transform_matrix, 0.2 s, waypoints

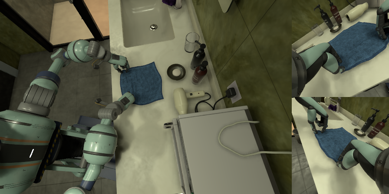R 389 337 14, -20 14 -97, 56 83 1, 0, tips 17 39 123, 17 55 124, 6 45 63, -10 43 55. L 325 511 16, 3 -9 -100, -95 -30 0, 6, tips 15 -32 125, 15 -62 125, 6 -43 75, -10 -40 67. Camera 626 138 774, -17 29 -94, 97 21 -11
right matrix: -0.803 0.562 -0.201 0.389 0.543 0.827 0.143 0.337 0.247 0.006 -0.969 0.014; gripper: 0.000; thumb: 0.017 0.039 0.123; index: 0.017 0.055 0.124; middle: 0.006 0.045 0.063; ring: -0.010 0.043 0.055
left matrix: 0.302 -0.953 0.029 0.325 -0.948 -0.303 -0.094 0.511 0.099 0.001 -0.995 0.016; gripper: 0.006; thumb: 0.015 -0.032 0.125; index: 0.015 -0.062 0.125; middle: 0.006 -0.043 0.075; ring: -0.010 -0.040 0.067

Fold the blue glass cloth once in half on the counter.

right matrix: -0.802 0.562 -0.201 0.390 0.544 0.827 0.139 0.338 0.244 0.002 -0.970 0.009; thumb: 0.016 0.046 0.121; index: 0.018 0.049 0.122; middle: 0.006 0.044 0.063
left matrix: 0.303 -0.953 0.027 0.328 -0.948 -0.304 -0.096 0.513 0.100 0.003 -0.995 0.011; gripper: 0.001; thumb: 0.015 -0.038 0.125; index: 0.016 -0.057 0.125; middle: 0.006 -0.043 0.074; ring: -0.010 -0.041 0.066
